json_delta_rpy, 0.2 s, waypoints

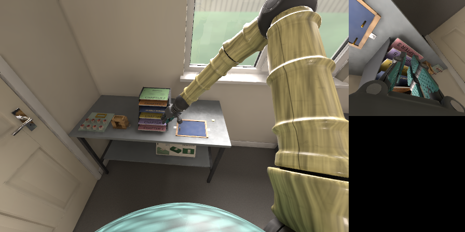R 773 -79 176, 36 40 -84, -27 91 32, 16. Base. Head -11 43. Camera 131 -16 808, 72 -14 -68, -19 -98 0

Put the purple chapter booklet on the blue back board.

{"arm": {"position": {"x": 1.0, "y": 3.6, "z": -6.3}, "rotation": {"roll": 6.8, "pitch": 4.5, "yaw": -4.2}}, "base": {"forward": 0.2, "left": 0.0, "turn_left": 0.0}}
